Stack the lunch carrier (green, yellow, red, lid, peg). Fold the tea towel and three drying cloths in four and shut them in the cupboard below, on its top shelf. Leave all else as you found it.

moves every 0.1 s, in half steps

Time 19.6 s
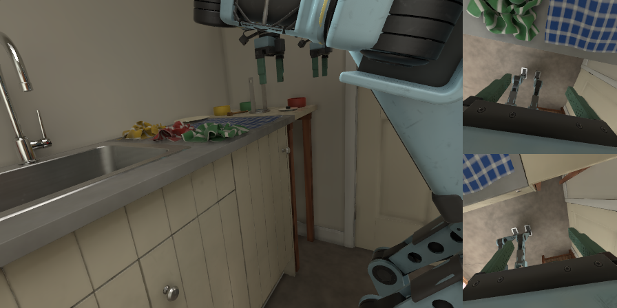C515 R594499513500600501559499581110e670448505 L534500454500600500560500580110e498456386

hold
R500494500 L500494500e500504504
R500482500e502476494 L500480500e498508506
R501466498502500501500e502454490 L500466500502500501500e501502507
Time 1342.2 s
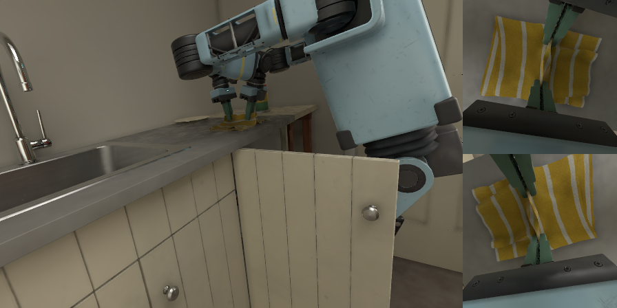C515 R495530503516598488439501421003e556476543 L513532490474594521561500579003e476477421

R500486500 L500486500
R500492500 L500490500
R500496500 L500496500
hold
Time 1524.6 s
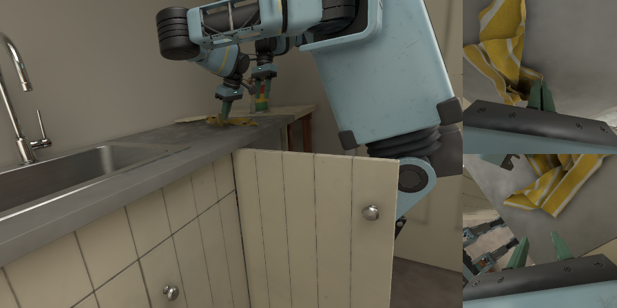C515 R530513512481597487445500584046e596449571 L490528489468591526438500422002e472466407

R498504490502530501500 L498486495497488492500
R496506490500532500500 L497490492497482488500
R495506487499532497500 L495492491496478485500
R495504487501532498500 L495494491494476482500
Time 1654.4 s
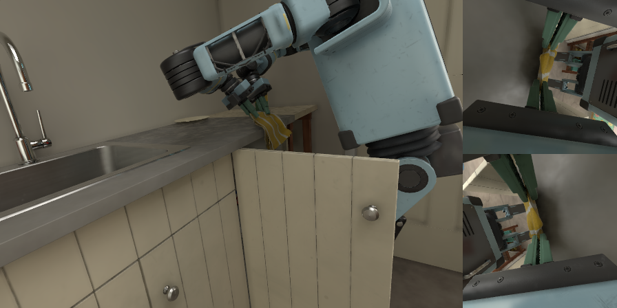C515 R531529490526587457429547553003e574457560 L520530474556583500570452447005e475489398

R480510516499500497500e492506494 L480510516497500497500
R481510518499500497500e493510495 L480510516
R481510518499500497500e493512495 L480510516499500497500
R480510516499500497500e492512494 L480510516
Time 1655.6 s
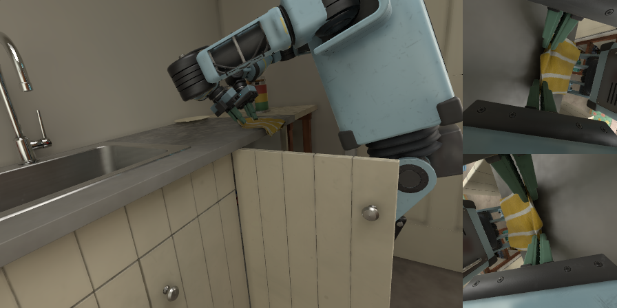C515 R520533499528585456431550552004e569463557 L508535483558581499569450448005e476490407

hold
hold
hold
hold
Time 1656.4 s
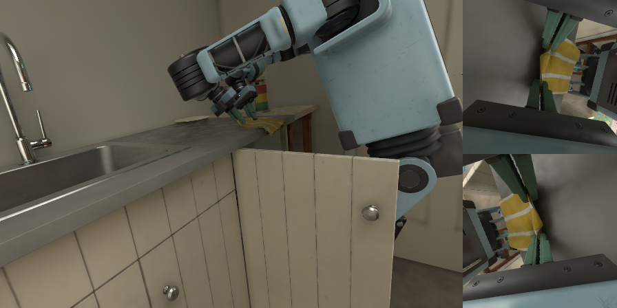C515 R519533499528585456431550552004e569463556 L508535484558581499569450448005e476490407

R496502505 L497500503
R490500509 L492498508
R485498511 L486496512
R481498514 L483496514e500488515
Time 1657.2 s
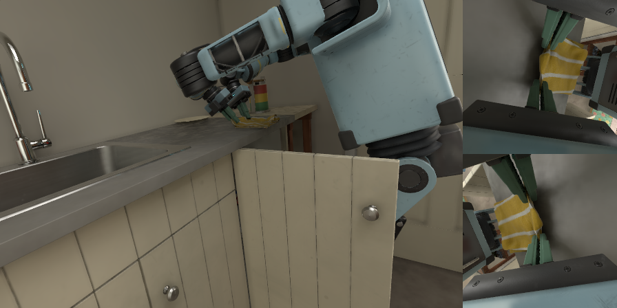C515 R512532505528585456431550552003e567464554 L502534489558581499569450448005e477488412

R482502516 L482500516
R483502514 L483500514
R484500513500500500510 L484500513500500500510
R490500509500500500506e492496492 L488502508500500500504
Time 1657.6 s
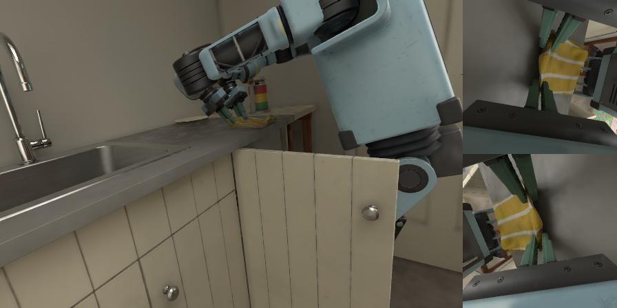C515 R509533508528585456431550552013e565465552 L498534492558581499569450448011e478487416

R491500505500500500505 L493500506500500500509
R494498504 L496500505
R497498503500500500514 L497500503500500500517
R496498505 L495498502
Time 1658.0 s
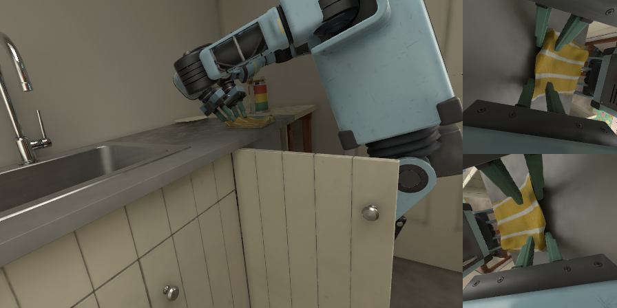C515 R508532509528585456431550552024e564465551 L497534493558581499569450448024e478487417

R493498506 L493498506
R490500509 L490500509
R486502513 L485502511
R480502516501500503500 L480502516
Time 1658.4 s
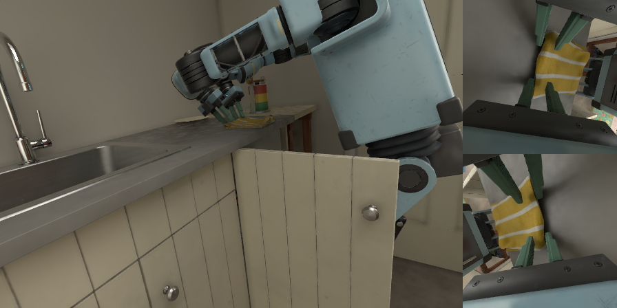C515 R505532511528585456431550552024e563466550 L494534495558581499569450448024e479487419

R480502516 L480500517501500503500
R482498516503500503500 L480498516503498503500
R482494516505500504503 L481494514505498504500
R485486515508498508500 L483486510507498509500
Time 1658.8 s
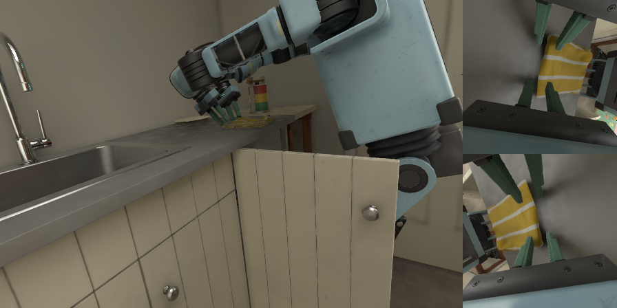C515 R501532514525587458429546553027e561466548 L490534498556583501571453448024e480485423

R489480515508498512500 L482476506510498513504
R493472517511498515500e516464518 L484468502511498515500
R495468517513498516503e518458519 L486466503511498515500e482474475
R496470516511496515500e519464517 L486468503511498515500e484474476
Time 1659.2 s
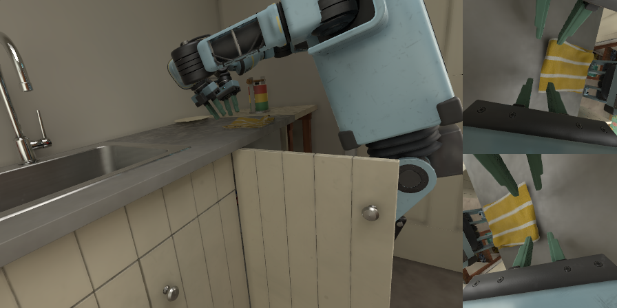C515 R500525518516593466423533555030e564459551 L487527499546588509576466445028e477481419

R496474514510498513500 L487472501510498513500e490482478
R496480509507498509500 L491480501507498509500
R498490506504498506500 L496488500504498506500
hold
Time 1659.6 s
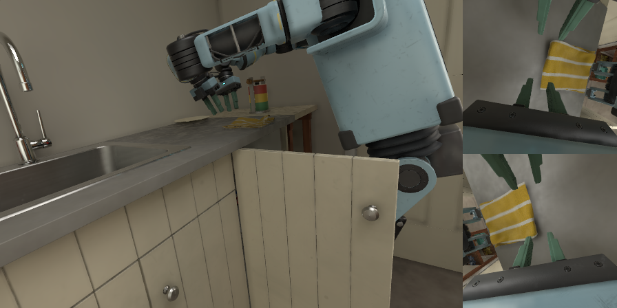C515 R499522520510595470421526555030e567455553 L485523499540591513579473445028e475478415

hold
hold
B499500500
L500500500 B492501501
B480502502
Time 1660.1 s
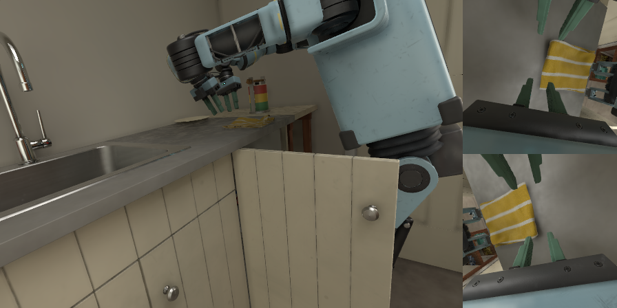C515 R500523519510595470421526555030e568454552 L486524498540591513579473445028e476478414

B466503503
L507494494 B454504504
B445505505
B441506506
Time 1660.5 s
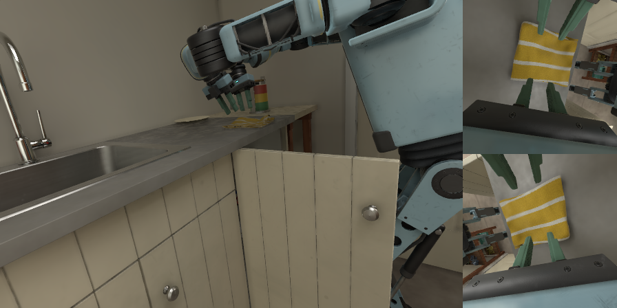C515 R516522503511595470420526554030e581454540 L502523482540591514580473446028e491478401

B441506506
B445505506
B453504505
B463503504
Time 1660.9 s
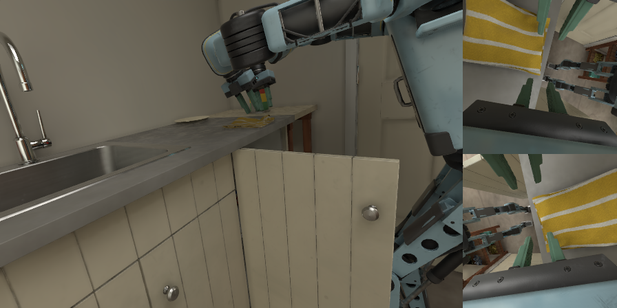C515 R531522488511595470419526553030e597454524 L518523467539591515581474447028e510478384

B476503502
B490501501
hold
hold
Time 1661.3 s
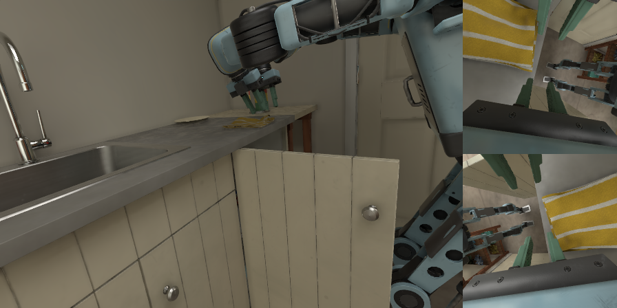C515 R535522484511595470419526552030e602454520 L522523463539591515581473448028e516478379

hold
hold
hold
hold
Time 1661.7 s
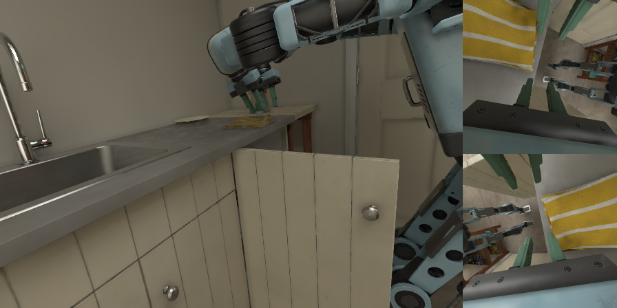C515 R535522484511595470419526552030e602454520 L522523463539591515581473448028e515478379

hold
hold
hold
R503500499501500503500 L499500502
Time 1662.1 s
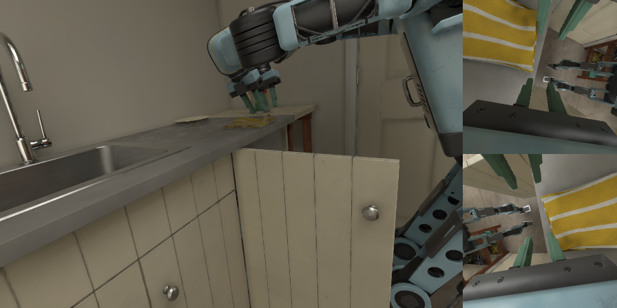C515 R535522484511595470419526552030e602454520 L522523463539591515581473448028e515478379

R505502498504500506500 L498500506502498501500
R510502496510500513500 L495500511503496503500
R516502494513500521503 L493500517506494507500
R520504493516500524500 L491498520508494508500
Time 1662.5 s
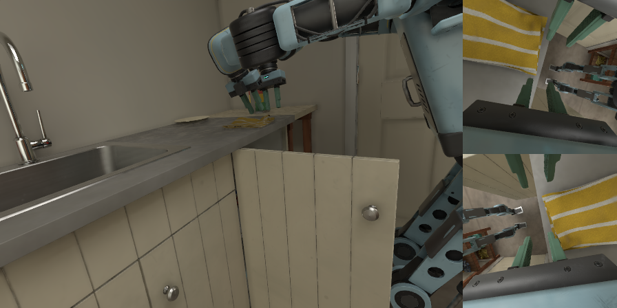C515 R538523483499598478416512554033e606451524 L521523466536591519584478450028e515478380

R524504491517498527500 L491498522508494508500
R522502490516498529500e532460516 L490500524508492508500
R522502490516500529500e527458509 L490500524508492508500
R522502490519500528500e523466508 L490500524508492508500
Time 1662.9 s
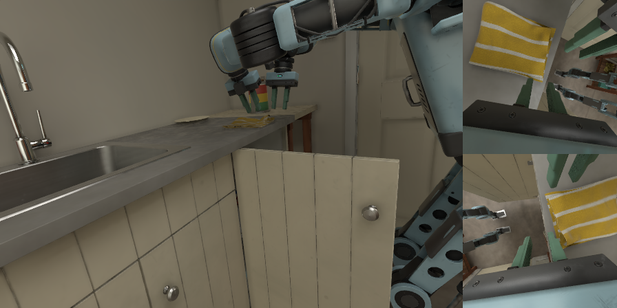C515 R543523481478597491416487553033e613443527 L518523471530592526587485453028e516478381

R524502489519498528500e518470503 L488500523507492509500
R524500489517498527500 L490498524507494509500
R524500491517500527503 L490498524508494508500
R524502491519500528500 L490502524506492507500
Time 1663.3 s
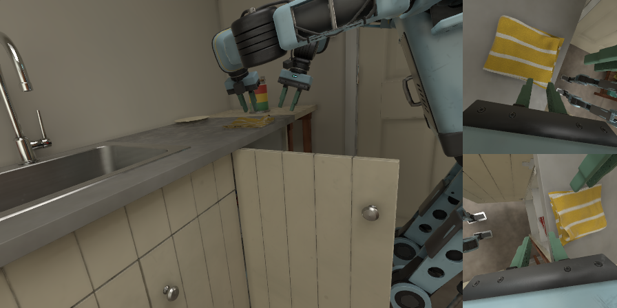C515 R548524479458591503421462549036e616438528 L516523476522592532590493458028e516477382

R522500490518498529500 L488500523508492508500
R519500491518498529500 L491500522508492508500
R515502491518500529500 L493502521507494505500
R505506493518500529500 L496504520505494504500
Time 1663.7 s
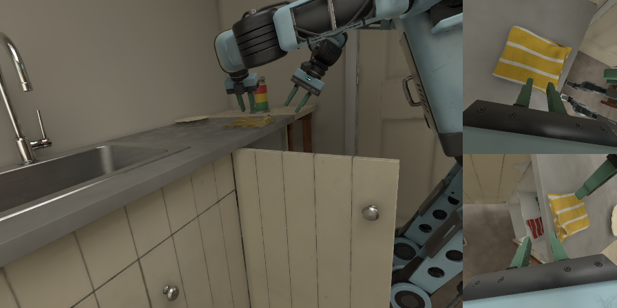C515 R552524477439578514432440542036e615441529 L514523481516591537593499462028e517478384

R493510497519498528503e473530491 L498506519504494502500
R487512499519498528500e468534484 L501508518504494502500
R485512500518498529500e470540485 L502510516503494499500
R485514500518498529500e470548485 L504510515503494499500
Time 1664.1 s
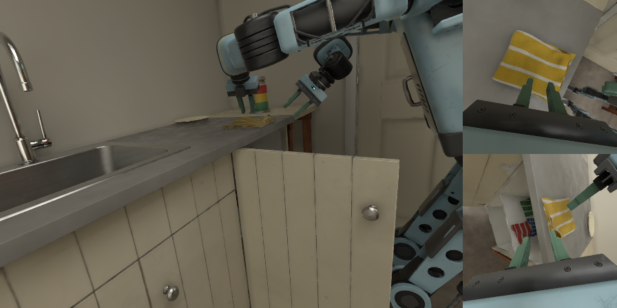C515 R549526476424561523447421532039e609449526 L514525485514591540594500467028e518479386

R483510499518500529500e476560490 L504506517503496499500
R484512497518500529500e483576495 L504510515503496499500
R484512497518498529500e489576495 L504508517503494499500
R486514498519498528500e494576493 L504510515503494499500
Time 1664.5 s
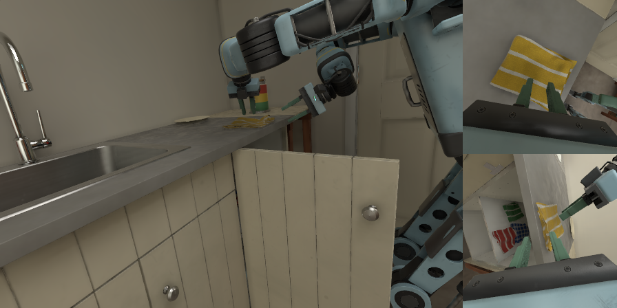C515 R546529476413539529465408520039e605464524 L515527488513590542595500470028e519480388

R486510498518500529503e498574490 L504508515503494499500
R486510496518498529500e500572489 L504508515503496499500
R488512497518498529500e503568488 L504510517502496501500
R487510499517498527500e507562490 L502512516502494501500
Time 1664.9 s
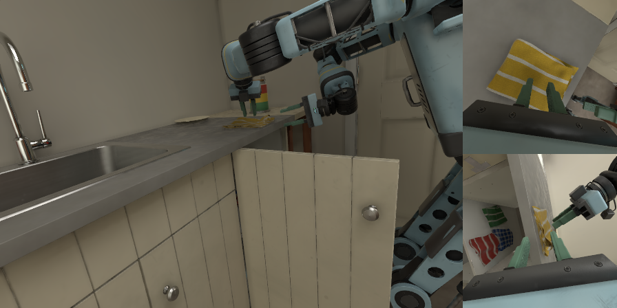C515 R543531476407515532486401507042e605480522 L516529492512589544596500474028e520481391

R485508500514500523500e508552491 L503512514503496499500
R481506503508500517500e509538495 L502518510503498499500
R479502504505498509500e509522499 L501518509
R485502504e509514504 L500518504500498500500
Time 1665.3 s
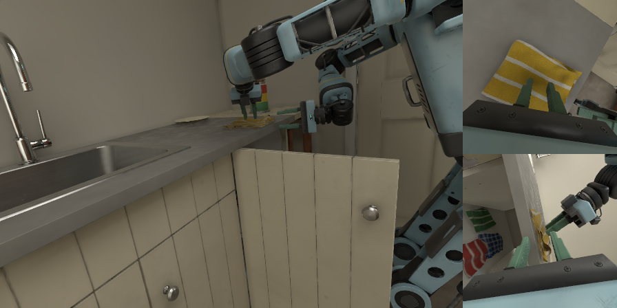C515 R539533476405504532497400501042e607488521 L517532494512588546597500475028e521483392

R491500505e509510504 L501510503
R497500503500500500500e506506502
R498500499e503504499
hold
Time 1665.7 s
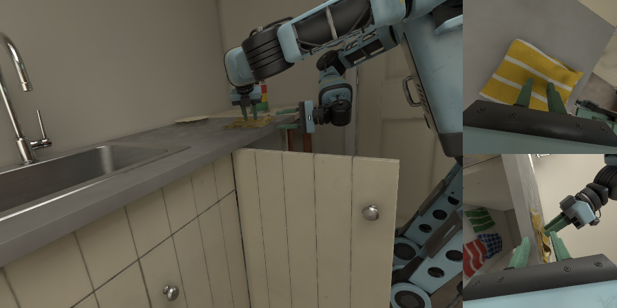C515 R538533477405504532497400501042e608490521 L517533494511588546597500476028e522484392

hold
L500502500
R497500501e507510503 L500504500
R492500503e513514505 L500506500
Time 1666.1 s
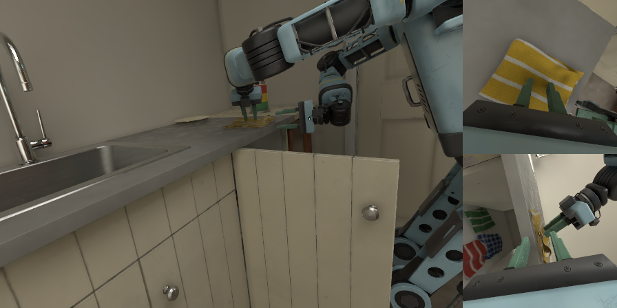C515 R538533477405504532497400501042e609490522 L517534494511588546597500476028e522484392

R490500504e512512503 L500510500
R491500505e506506502 L500506500
R495500502 L501506498
hold
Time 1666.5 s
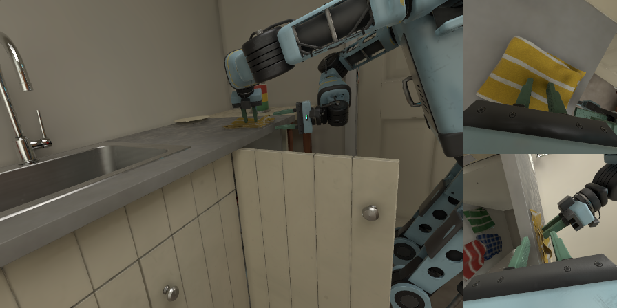C515 R536533478405504532497400501042e610492522 L517535494511588546597500476028e522485392

hold
hold
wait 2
L500502500
L500504500
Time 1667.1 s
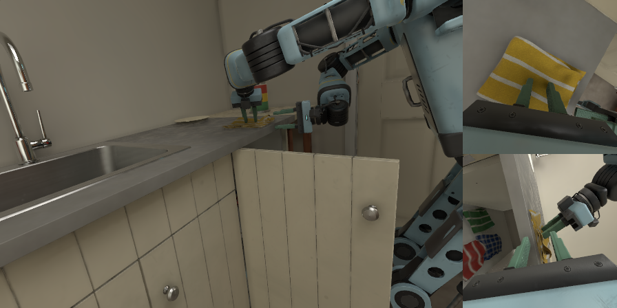C515 R536532478405504532497400501042e610492522 L517535494511588546597500476028e522485392

hold
L500504500
hold
L500504500
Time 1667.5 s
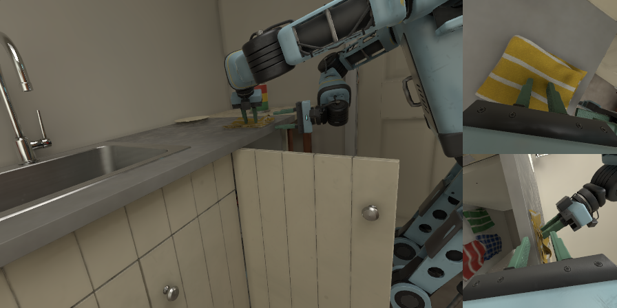C515 R536532478405504532497400501042e610492522 L517536494511588546597500476028e522485392

hold
L503504499
L509504495
L513504490
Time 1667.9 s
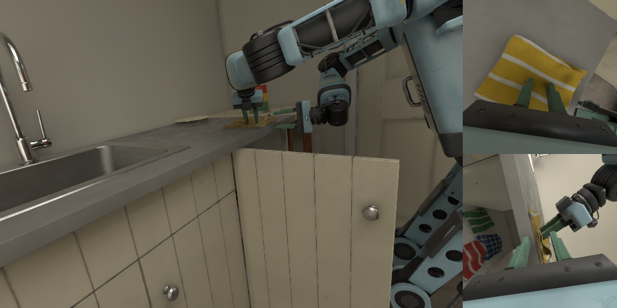C515 R536532478405504532497400501042e610492522 L518536493511588546597500476028e522486392

L514504488
L511504489
L513504490
L513504490
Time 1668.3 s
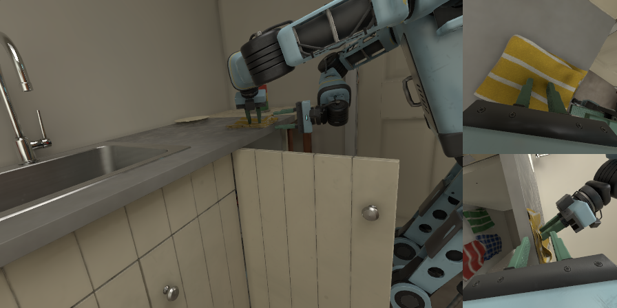C515 R536532478405504532497400501042e610492522 L521536491511588546597500476028e521486389

L514504488
L514504488
L513504490
L513504490
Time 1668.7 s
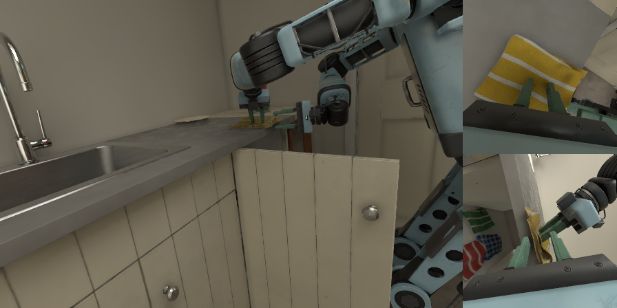C515 R536532477405504532497400501042e610492522 L523536489511588546597500476028e520487387

L511502489
L514502488
L513504490
L513504490
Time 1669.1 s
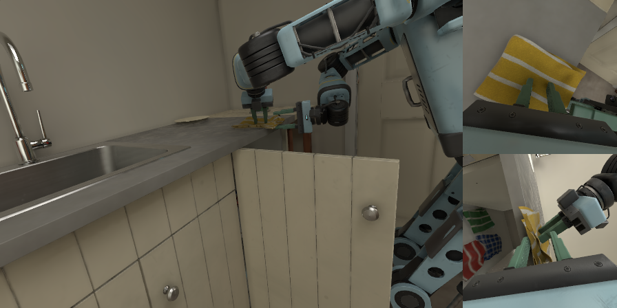C515 R536532477405504532497400501042e610492522 L526536487511588546597500476028e519487385

L513502490
L510502491
hold
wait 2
R499502502500500500492
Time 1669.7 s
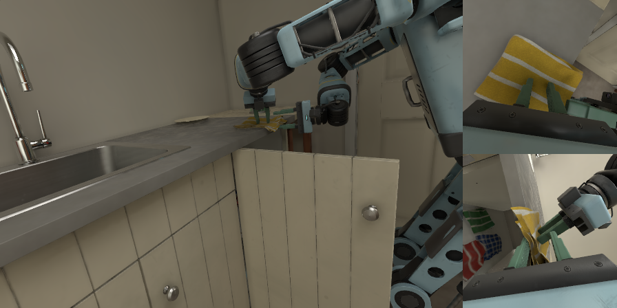C515 R536532478405504532497400501042e610492522 L528536486511588546597500476028e519488383

R500504500500500500484
R500506500
R500508500500500500490
R500508500
